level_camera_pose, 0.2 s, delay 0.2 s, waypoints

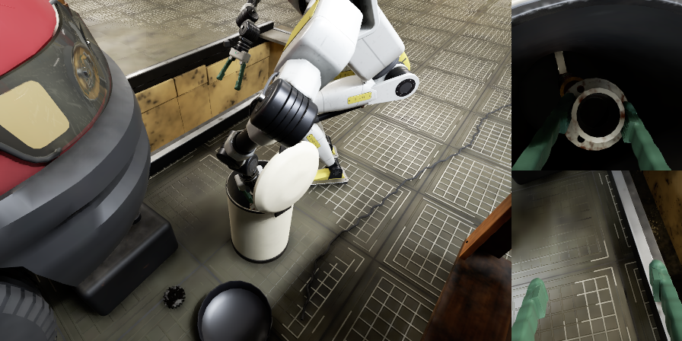R -134 681 1294, -42 82 -39, -68 0 73, 124. L 12 834 705, 20 94 26, 92 -27 27, 53. Camera 1083, 0 71 71, 100 0 0
R467670573458582461432500573124 L503709426520594526592473527053

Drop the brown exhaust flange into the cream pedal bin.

R467670574459582460431501573124 L503708426520594526593473527080
